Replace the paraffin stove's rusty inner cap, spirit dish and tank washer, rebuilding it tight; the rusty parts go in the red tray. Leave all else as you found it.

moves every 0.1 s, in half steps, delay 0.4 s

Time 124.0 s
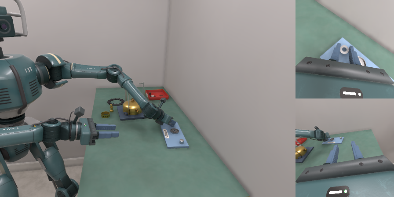C523 R471596404590519538538501408040e364570337 L538638496565557551562500421026e453572511

L392476449499518502500
L392478449499520502500e492480521
L392478449499520502500
L390480446499522502500
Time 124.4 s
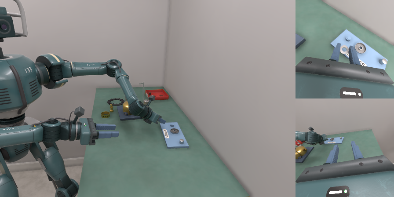C523 R471596404590519538539501408040e364570337 L521633488567558547557500418026e451567519

L392480447500522500500
L392480449501520498500
L392480449501518498500e513494462
L396480450501516498500e516492444
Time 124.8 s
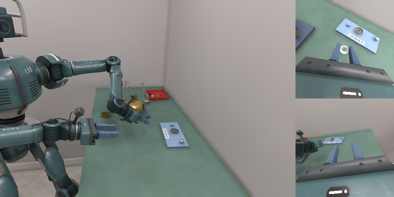C523 R471596404590519538539501408040e364570337 L498628476573559536544500410026e449563524

L409484456502512499500
L421488463502506501500e513496431
L432490468500504500500e510478428
L441490473e505466424
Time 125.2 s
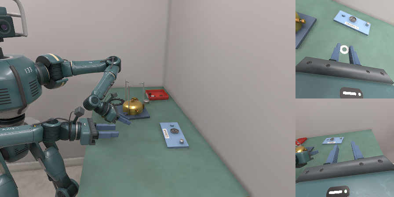C523 R471596404590519538539500408040e364570337 L475624466578558525531499405026e451562520

L463492485e501476451
L487498494
hold
hold
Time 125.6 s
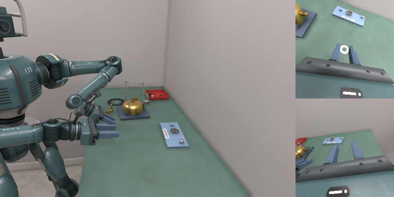C523 R471596404591519538538501408040e364570337 L459621458580557521525499403026e453560506

hold
B498503500
B495507500
B491512500
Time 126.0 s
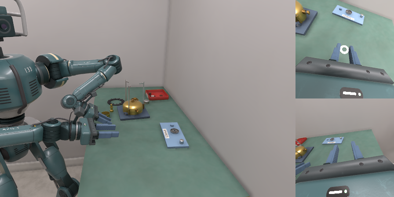C523 R471596404590519538539500408040e364570337 L456620457579557521526500403026e453557499

B487517500
B484522499
B482526499
B479529499
B476532499
